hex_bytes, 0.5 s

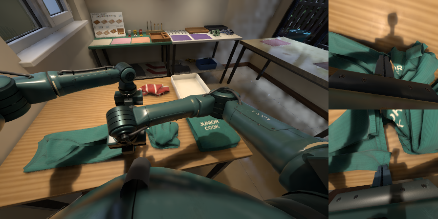R -126 422 211, -12 97 19, 98 9 17, 3. L -155 422 373, -7 99 -8, 98 8 16, 2. Base. Head -10 46. Camera 1310, 0 72 69, 100 0 0

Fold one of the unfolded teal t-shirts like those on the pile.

88C9B85298967FE80BFE67DE9C15358937EC7F7FAF800800800800800
